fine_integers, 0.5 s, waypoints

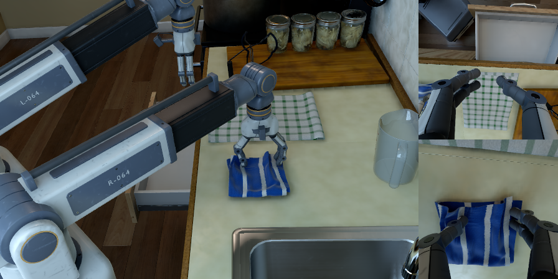R 630 -193 934, 2 -2 -100, 79 -62 3, 71, tips 0 -44 146, 12 44 147, -12 45 147. L 642 94 1068, 0 0 -100, 71 71 -1, 26, tips 0 23 145, 12 -21 147, -12 -21 146. Camera -27 -782 1693, 50 61 -61, 73 -67 -7
62978,-19291,93443,27965,13636,198,7102,0,-4392,14555,1152,4378,14687,-1151,4462,14685,64207,9401,106832,-12040,-28995,96,2643,0,2258,14546,1152,-2111,14659,-1151,-2079,14648

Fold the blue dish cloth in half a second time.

63715,-19811,93244,27938,13623,227,9944,0,-6325,14480,1152,5340,14661,-1152,5327,14687,64221,9409,106826,-12038,-28992,98,2621,0,2238,14539,1151,-2082,14731,-1152,-2065,14640
